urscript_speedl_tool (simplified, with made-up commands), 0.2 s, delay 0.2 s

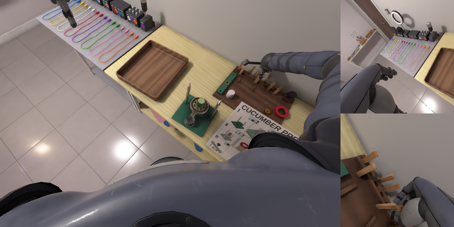R 537 668 542, 31 94 -13, 39 0 92, 6, tips 15 32 124, 16 62 126, 6 43 74, -10 41 66, -21 39 59. L -272 229 404, 0 100 1, 46 0 -89, 96, tips 15 12 123, 21 -106 124, 4 -106 125, -13 -107 122, -28 -104 102. Base. Head -12 66. Camera 753, 0 91 41, 100 0 0

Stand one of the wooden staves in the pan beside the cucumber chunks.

right: speedl(in_tool([0.000, 0.000, 0.000, 0.00, 0.00, 0.00]), a=5)
right: rq_move(255)
right: set_thumb([0.001, 0.011, -0.005])
right: set_index([0.000, -0.022, -0.009])
right: set_middle([0.000, 0.000, -0.006])
right: set_ring([0.000, 0.000, -0.006])
right: set_little([0.000, 0.000, 0.000])
left: speedl(in_tool([0.000, 0.000, 0.000, 0.00, 0.00, 0.00]), a=5)
left: rq_move(0)
left: set_thumb([0.000, 0.000, 0.000])
left: set_index([0.000, 0.000, 0.000])
left: set_middle([0.000, 0.000, 0.000])
left: set_ring([0.000, 0.000, 0.000])
left: set_little([0.000, 0.000, 0.000])
set_base([0.000, 0.000, 0.00])
set_head([0.00, 0.00])
